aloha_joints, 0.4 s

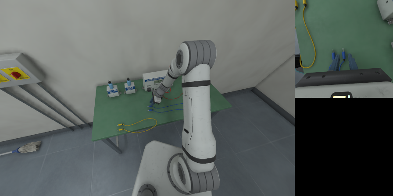R joints -23 39 115 47 34 -128, 471 273 49, -13 38 -91, 94 35 1, 27. Torso joints 531. Base. Head 16 52. Camera -3 171 735, 60 17 -79, 28 -96 0
[-0.403, 0.678, 2.006, 0.816, 0.586, -2.240, 0.24, 0.531, 0.000, 0.000, 0.000, 0.280, 0.902]

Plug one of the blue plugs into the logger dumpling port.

[-0.403, 0.690, 2.001, 0.823, 0.588, -2.260, 0.24, 0.531, 0.000, 0.000, 0.000, 0.277, 0.902]
